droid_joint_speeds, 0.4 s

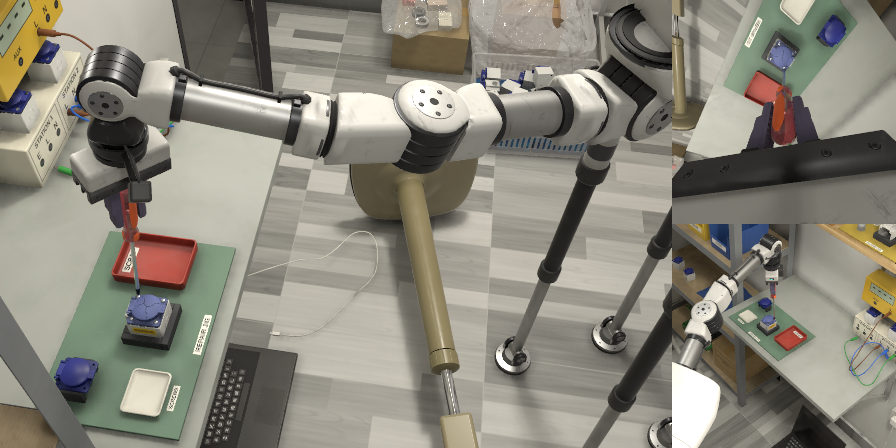R joints -14 102 81 31 -88 -98 50, 959 -32 261, 13 -2 -99, 92 37 11, 22. Torso joints 679. Base. Camera 883 662 1066, -18 -59 -79, -96 29 0

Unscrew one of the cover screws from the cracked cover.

[-0.03, -0.02, -0.07, 0.08, 0.07, -0.03, 1.99, 1.00, 0.000, 0.000, 0.000, 0.000]
